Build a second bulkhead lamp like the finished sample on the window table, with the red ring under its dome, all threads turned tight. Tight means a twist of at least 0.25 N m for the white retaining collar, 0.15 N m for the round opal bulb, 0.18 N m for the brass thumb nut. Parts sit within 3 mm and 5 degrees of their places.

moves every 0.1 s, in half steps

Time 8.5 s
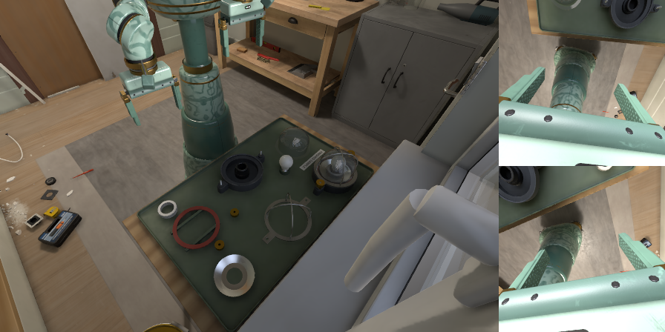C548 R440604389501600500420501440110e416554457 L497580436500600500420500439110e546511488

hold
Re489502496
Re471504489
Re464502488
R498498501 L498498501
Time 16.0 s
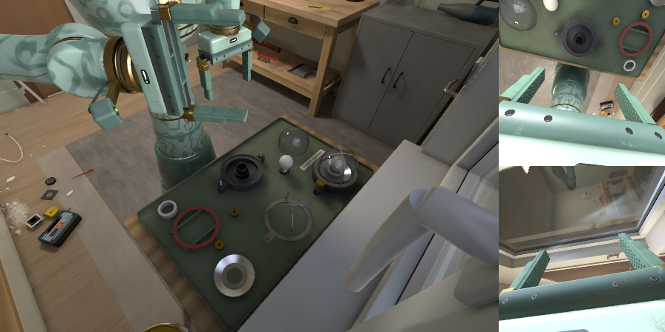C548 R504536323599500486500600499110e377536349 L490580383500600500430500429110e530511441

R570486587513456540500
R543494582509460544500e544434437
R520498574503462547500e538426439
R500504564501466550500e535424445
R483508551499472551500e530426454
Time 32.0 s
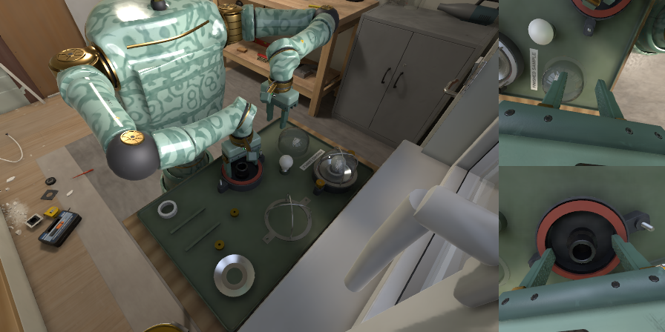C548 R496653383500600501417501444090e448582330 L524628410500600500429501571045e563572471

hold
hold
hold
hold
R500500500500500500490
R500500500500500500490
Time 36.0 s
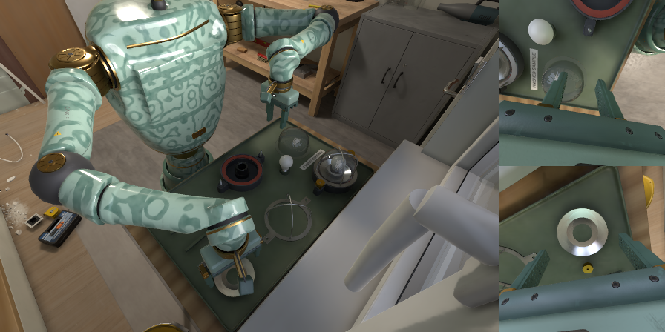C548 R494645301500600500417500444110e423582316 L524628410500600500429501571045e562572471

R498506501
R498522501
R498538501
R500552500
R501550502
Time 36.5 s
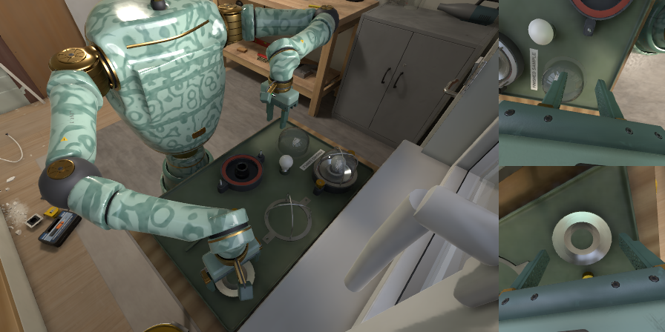C548 R494655301500600500417500444110e423587317 L524628410500600500429501571045e562572471

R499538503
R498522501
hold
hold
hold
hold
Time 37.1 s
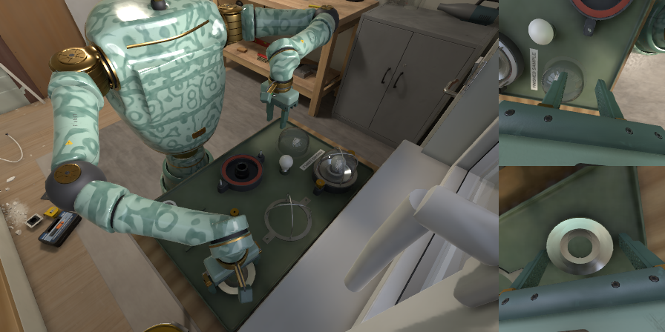C548 R494659301501600500417501444110e424590317 L524628410500600500429501571045e562572471

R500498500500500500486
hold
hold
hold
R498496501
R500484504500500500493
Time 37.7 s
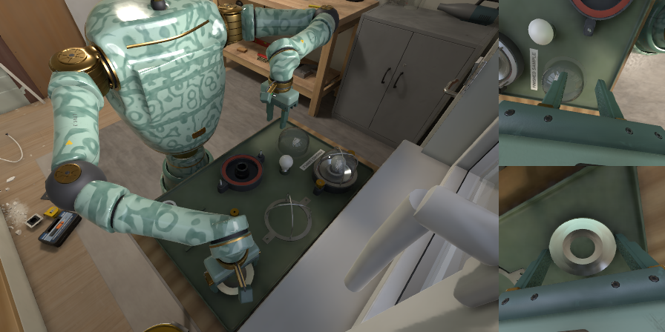C548 R494659301500600500417501444101e424589317 L524628410500600500429500571045e562572471

R499468513500500500504
R502454548
R504450582
R505458603
R506468616
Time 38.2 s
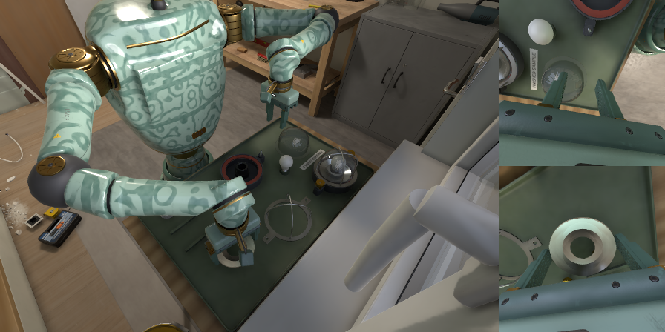C548 R494648317501600500417500444101e421583316 L524628410500600500429500571045e562572471

R506476622
R506482622
R507486624
R507488624
R507492624
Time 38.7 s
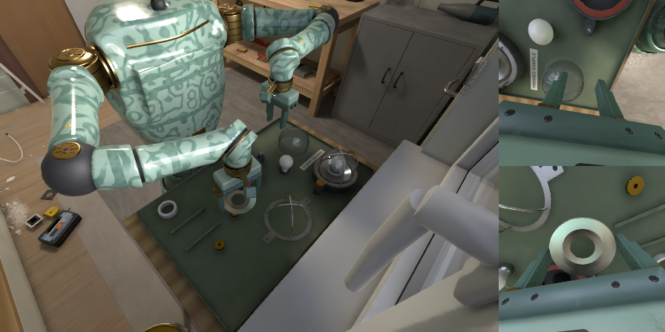C548 R495643350501600500417500444101e430578318 L524628410500600500429500571045e562572471

R506496620
R505498618
R504500608
R503502580
R502502549
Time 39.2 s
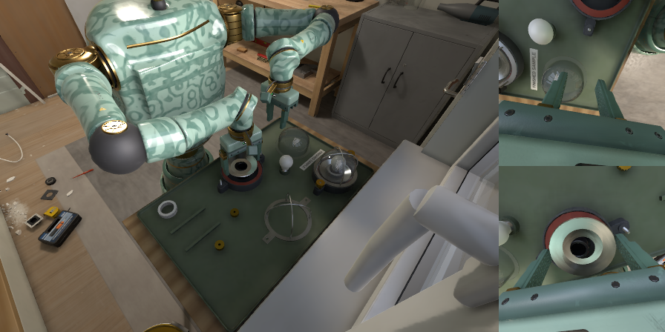C548 R496643379500600500417500444101e446575328 L524628410500600500429500571045e562572471

R500502524
R499500507500500500500
hold
hold
R501510497499500498500
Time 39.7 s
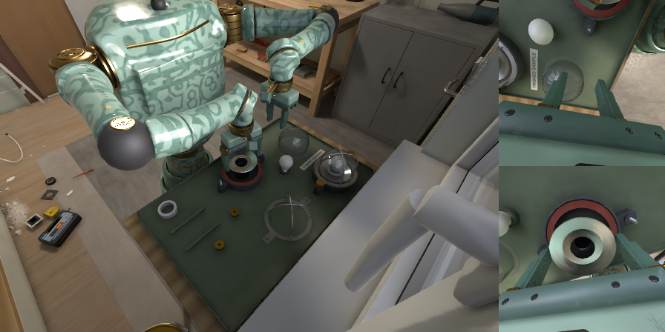C548 R496644382500600500417500444101e448575329 L524628410500600500429501571045e562572471

R501518497497500497500
R500520500
R501518502
R500516500e500520500
R500514500
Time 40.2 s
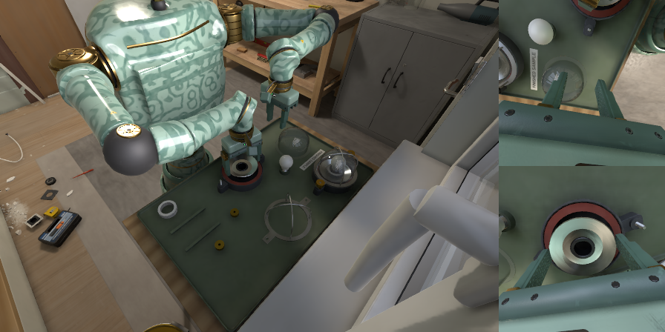C548 R496649382501600499417500444101e448579329 L524628410500600500429500571045e563572471

R500514500
R498514501
R498514501
R500512500
R500506500
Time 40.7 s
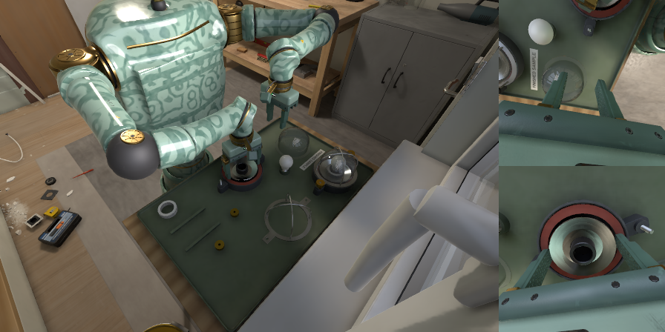C548 R497653382501600499417500444101e448582330 L524628410500600500429501571045e563572471

hold
R498500501
hold
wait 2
R500498500500500500510
R500498500500500500507
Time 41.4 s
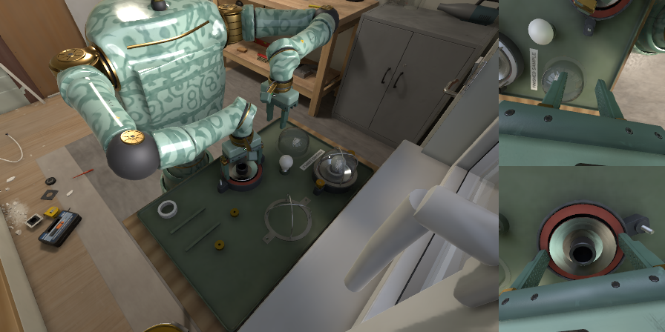C548 R496653382501600499417500444110e448582329 L524628410500600500429501571045e563572471

hold
hold
R498492501
R498478501500496500500
R489462496500474500500
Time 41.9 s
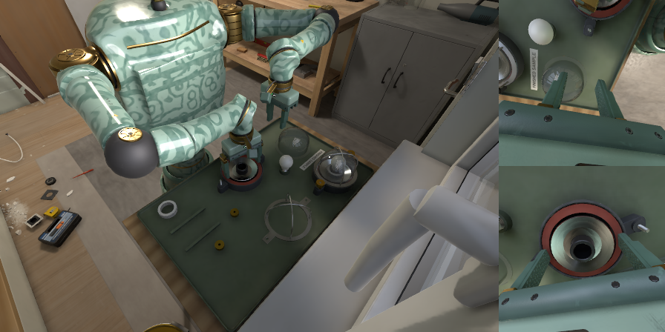C548 R496650382501600499420500441108e448580329 L524628410500600500429500571045e563572471

R476448486503440501500
R458452475505414502500e450496466
R438468464505402502500e431514459
R428484456504398500500e418526458
R424494453504398500500e409532462
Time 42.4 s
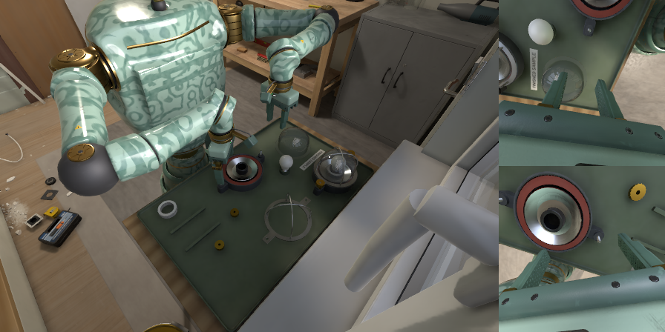C548 R482640372500600504492504400108e433581320 L524628410500600500429500571045e563572471

R422502454506398499500
R422508454505396498500
R422512454505396496500
R424512453506398495500
R423512451506398495500
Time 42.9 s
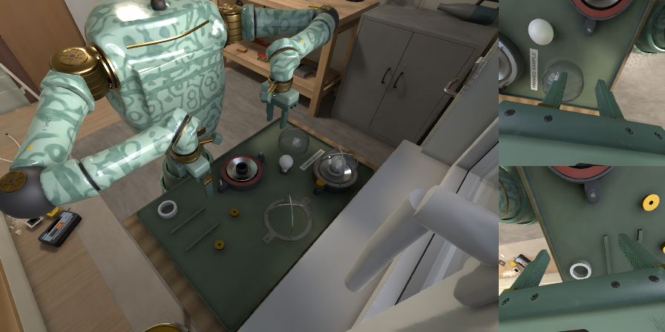C548 R461643359499600509579507439108e404590314 L524628410500600500429500571045e563572471

R422512454507398492500
R426512457507400492500
R430508457505406491500
R442504464506422493500
R462502478505446496500
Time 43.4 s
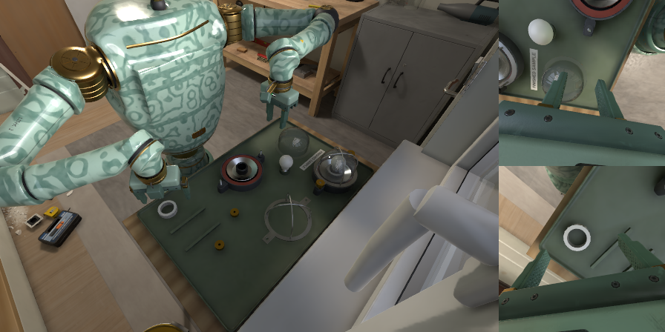C548 R443645347497599514598501518108e377591317 L524628410500600500429501571045e563572471

R479500487501470497500
hold
R498500501500498500500
R500500500
hold
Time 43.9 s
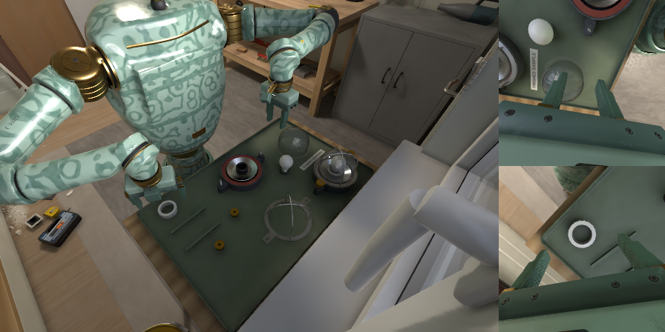C548 R442645346497599514596500527108e374591318 L524628410500600500429501571045e562572471

hold
R500514504500500500462
R499532507
R499546507e499530507
R497554508
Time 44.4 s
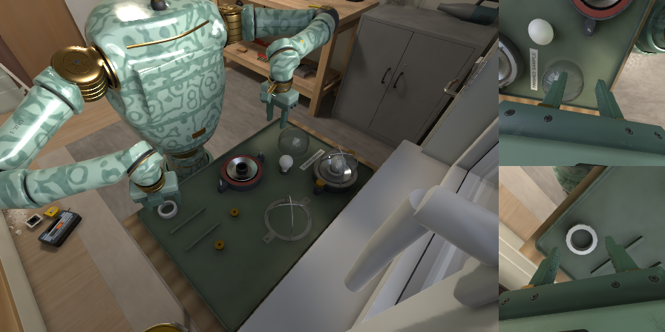C548 R442653347496599514596500527070e374594319 L524628410500600500429500571045e563572471

R497546508
R498528505
R499512503
hold
hold
R500500500500500500478
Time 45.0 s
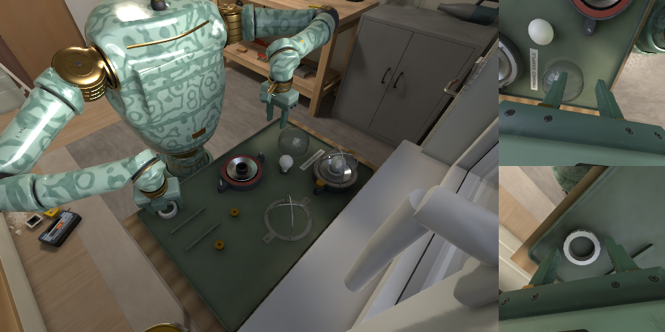C548 R442659348497599514596499527070e374598320 L524628410500600500429501571045e563572471

hold
hold
hold
R500496500
R503486501499492498493
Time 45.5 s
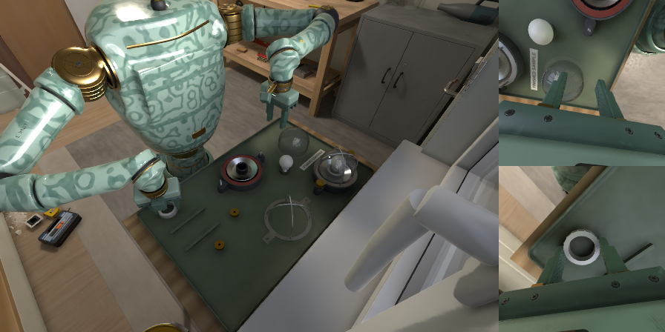C548 R442658348497599514596499528053e374598320 L524628410500600500429501571045e563572471

R509476505498480496504
R524468515498452495500
R545462526496424491500
R559460535493408490500
R566464540493402490500
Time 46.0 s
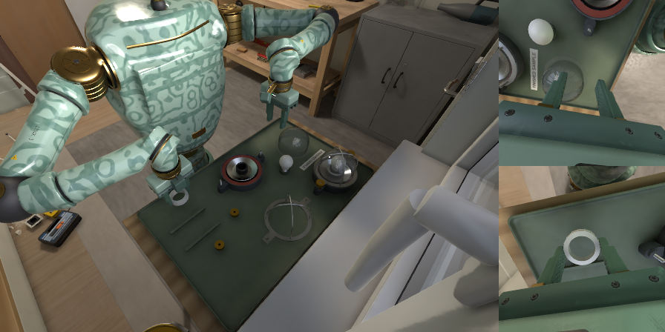C548 R452649355497600507560496580053e387599317 L524628410500600500429501571045e563572471

R567468542492400493500
R567470542493400494500
R570474543494400496500
R571478545493400499500e610510521
R571480547494400501500e607512529
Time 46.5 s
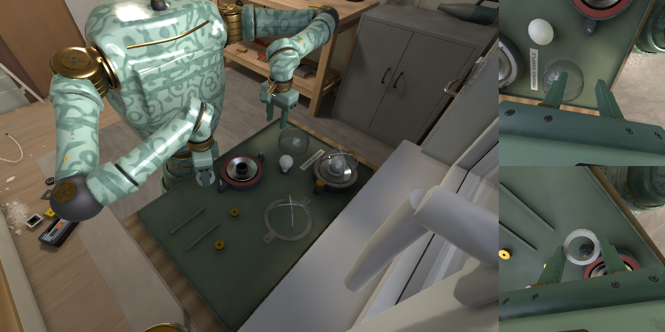C548 R471642367498600498468501595053e418601319 L524628410500600500429501571045e563572471

R573482546494400501500e600508537
R572488544493400503500e594496539
R571494545494402505500e588484540
R567500542494406505500e575496545
R558506537494414505500e560518550
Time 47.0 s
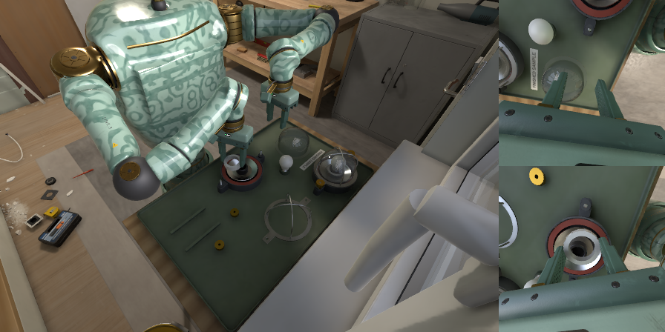C548 R491640380499599489404502529053e443600330 L524628410500600500429501571045e563572471

R543510527495438504500e540524541
R527510516497462503500e522520530
R511506506498482501500
R501502502
R498500501500500500500
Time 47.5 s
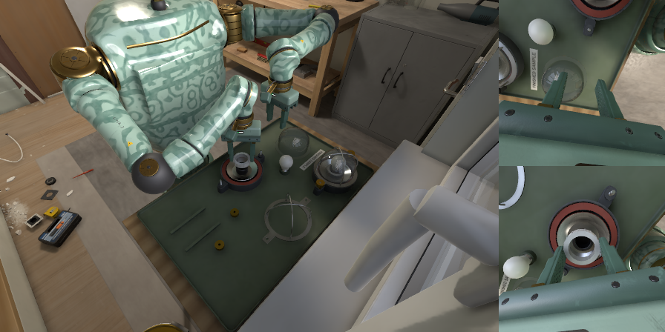C548 R496641383500599486400501504053e449604337 L524628410500600500429501571045e563572471

hold
R498502501
R498514501
R498524501
R498524501498500501500
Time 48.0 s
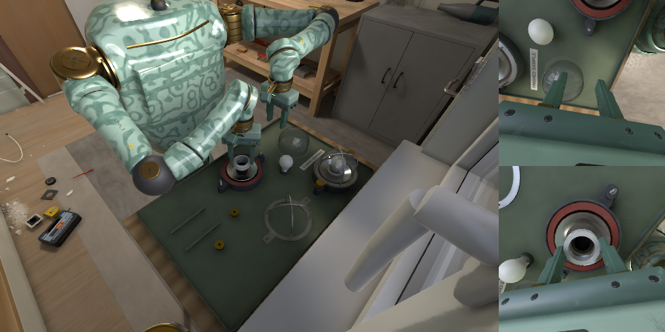C548 R496645383500599486400500504053e448607338 L524628410500600500429501571045e563572471

R498522501
R501520502
R500518500
R500514500
R498514501
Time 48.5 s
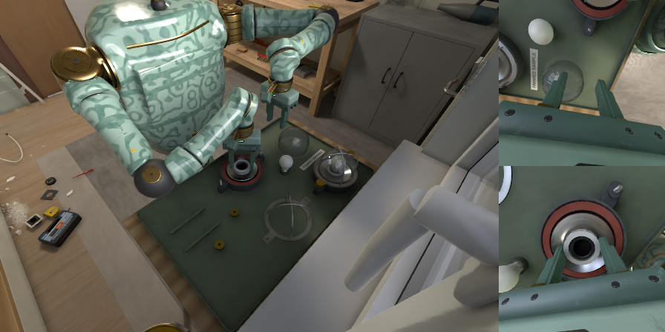C548 R496650383500599486400500504053e447612340 L524628410500600500429501571045e563572471

R498508501
hold
hold
R500502500500500500510 L497504499495498502500
R500502500502502499508 L492510497487494506500
R498498501508502499500 L487520495479490512500
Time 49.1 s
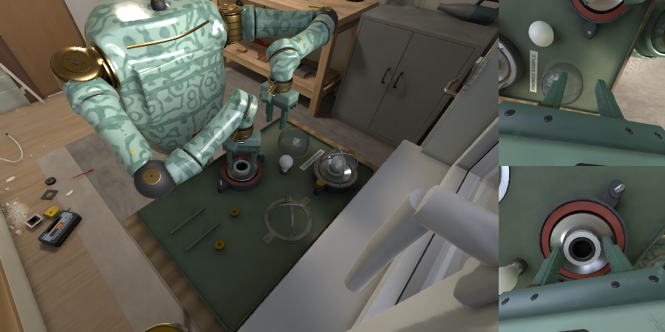C548 R496651383500599486400500504061e446614340 L523629410498600495428502569045e563574473

R498496501517498499500 L484526494471486518500
R500498500520494500500 L483528492467484519500
R500498500517490499500 L483530492466482522500
R498498501 L482530493465482524500
R498500501 L482528493465484524500
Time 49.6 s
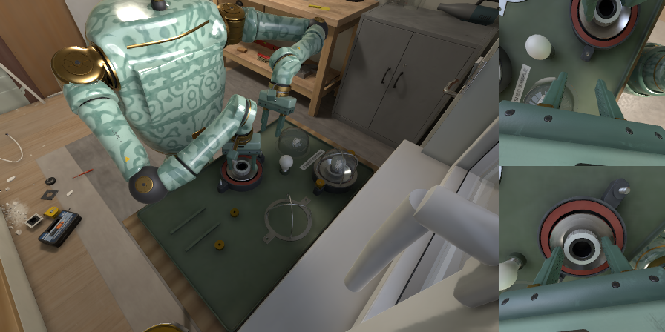C548 R496651383501600500400501499061e441619340 L519637407483592464417507555045e560587492

R498500501500500500500 L480528489465484524500
L481526487466486526500
L483524481470488526500
L486522478475490522500
L486526473484494514500
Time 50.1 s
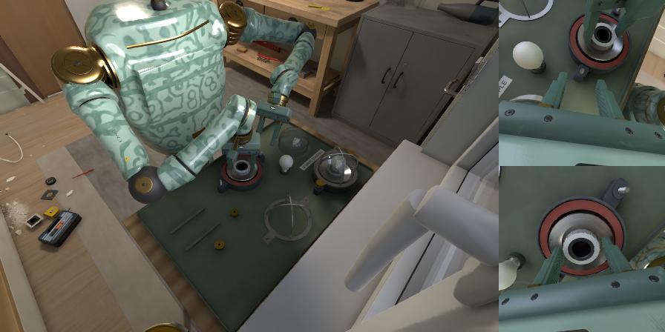C548 R496651383501600500400501499061e441619340 L514644403471572437410501543045e555596505

L485530472
L487526475
L491518484
L495508494
L497502499
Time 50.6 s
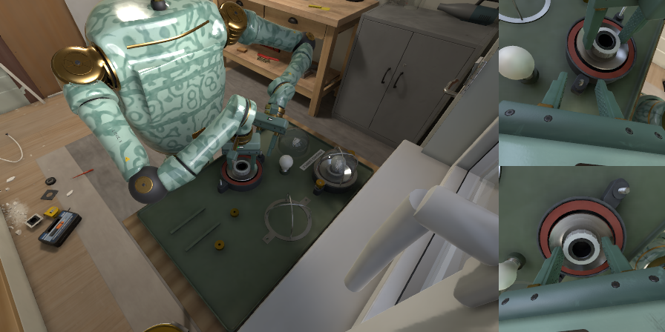C548 R496651383501600500400501499061e441619340 L512650397470570435410500543045e555602500

hold
hold
R500498500500500500487 L500498500500498500460
R500498500500504500500 L500498500500498500460
R500500500500524500500e502500499 L498500501500500500466
R500500500500550500500 L498500501
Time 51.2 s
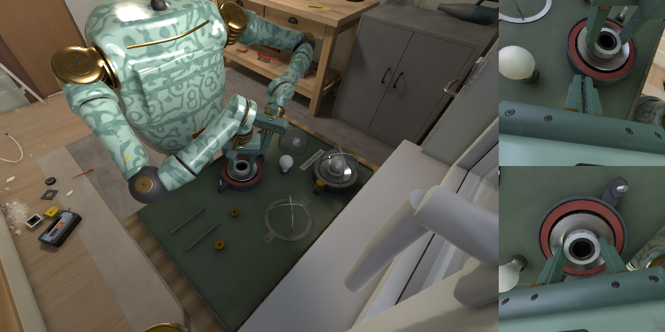C548 R496651383500600500400500507053e441619340 L512650397470570435409500542005e554602500

R500500500500578500500
R500500500500598500493e503474483
R500500500500606500500
R500500500500610500500e504472485
R500500500498610501500
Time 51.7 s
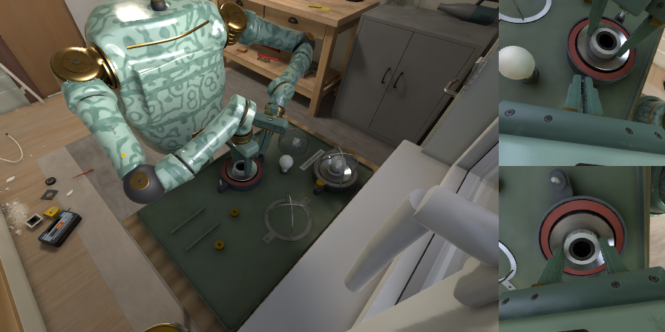C548 R496651383501600501444500583053e442612336 L512650397470570435409500542005e554602500

R502500499498608501500
R502500499500610500500e506474489
R502500499500610500500
R502500499500610500500
R502500499499608498500e505474491
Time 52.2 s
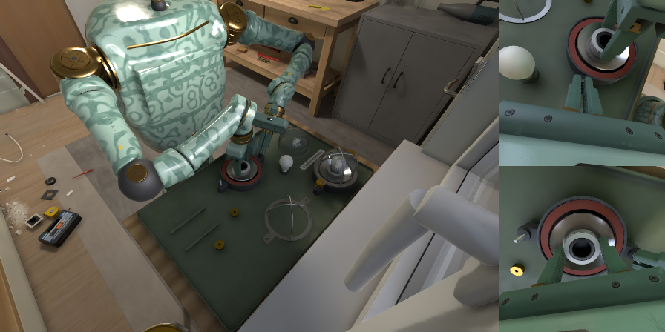C548 R496651383500600501544499590053e444603332 L512650397470570435409500542005e555602500

R502500499497608499500
R501500497500610500500
R501500497500610500500e504474494
R501500497498610501500
R501500497498608501504
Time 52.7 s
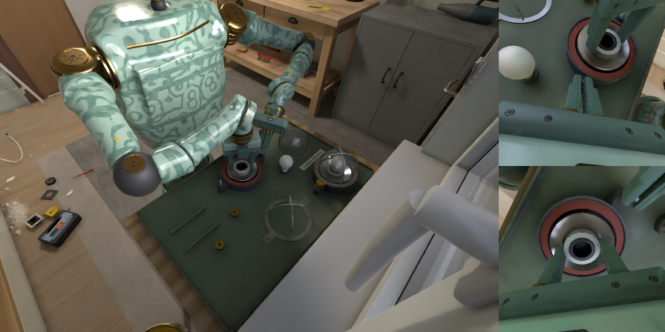C548 R496651383500600501600500506053e445596330 L512650397470570435409500542005e554602500

R499500498498610501500e505474496
R499500498498610501500
R499500498498610501500
R499500498500608500500
R499500498500608500500e506474499
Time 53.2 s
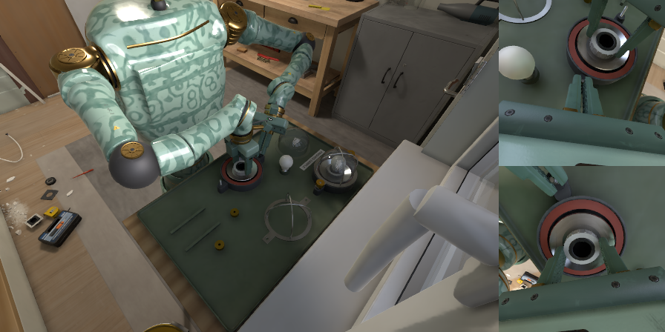C548 R496651383500600501555500417053e447588329 L512650397470570435409500542005e554602500

R499500498498610501500
R499500498500610500500
R499500498500610500500e504476500
R499500498500608500500
R497500499500608500500
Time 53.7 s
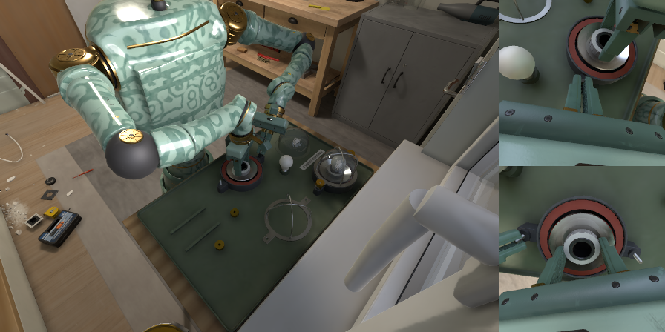C548 R496651383500600500455500410053e448581329 L512650397470570435409500542005e555602500

R498500501500610500500
R500500500500610500500e507474506
R500500500500604500500
R500500500500586500500
R500500500500564500500
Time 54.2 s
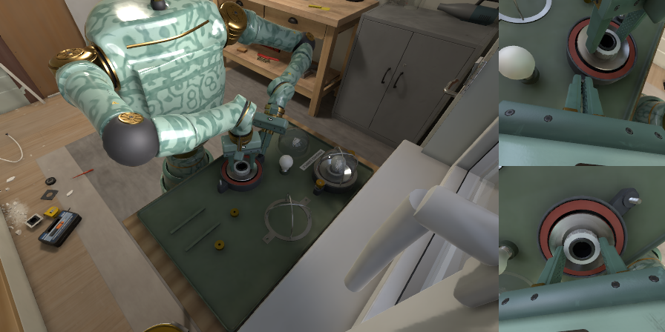C548 R496651383500600500401500487053e450573331 L512650397470570435409500542005e554602500

R500500500500534500500
R500500500500512500500
hold
hold
R500500500500500500510
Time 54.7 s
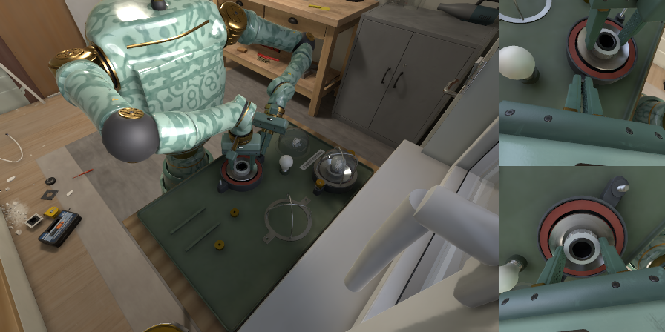C548 R496652383500600500400500503053e450572331 L512650397470570435409500542005e554602500

R500500500500496500508
R500500500500474500500
R498498501500446500500
R498498501500420500500e496528495
R498498501500400500500
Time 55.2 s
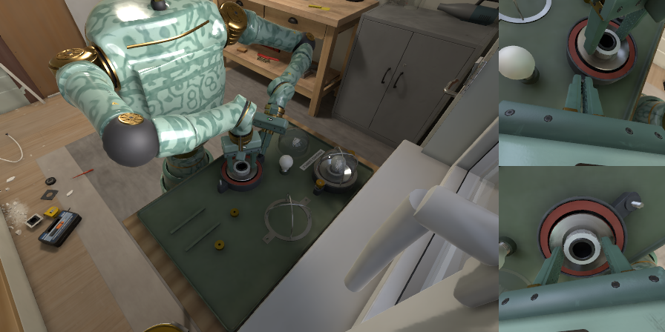C548 R496651383500600500406500466061e450575330 L512650397470570435409500542005e554602500

R498500501500390500500
R501500502500388500500
R500500500500390500500
R498500501500390500500e493532499
R498500501500390500500
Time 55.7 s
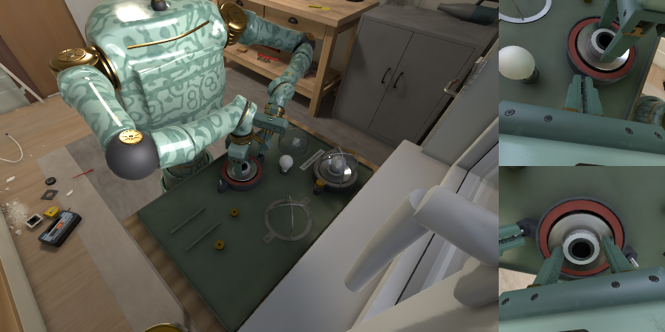C548 R496651383500600501484501401061e448583329 L512650397470570435409500542005e554602500

R500500500499390498500
R500500500499390498500
R498498501500390500500e495532502
R498498501500390500500
R500500500500390500500
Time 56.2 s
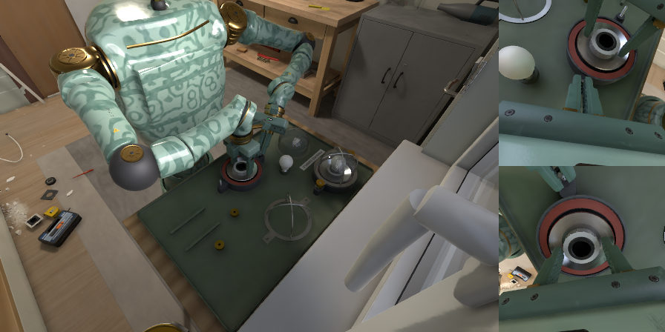C548 R496651383500600501578500438061e446591329 L512650397470570435409500542005e554602500

R500500500500390500500
R499500503500390500500e496530506
R498498501499390498500
R500500500499390498500
R500500500500390500500e495530509
